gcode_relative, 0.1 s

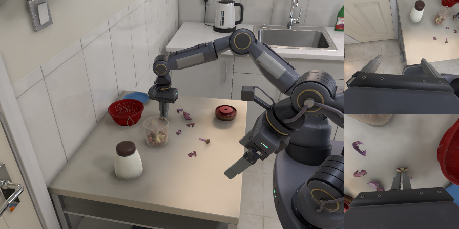R 628 -235 908, 1 0 -100, 99 -16 1, 6. L 309 283 1150, 53 -12 -84, -21 -98 0, 110. Base. Camera 315 846 1610, 21 -82 -53, -97 -23 -3

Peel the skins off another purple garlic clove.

T1 G91 G1 X0.0 Y-0.8 Z-2.2 A0.0 B0.0 C0.0 S6.8
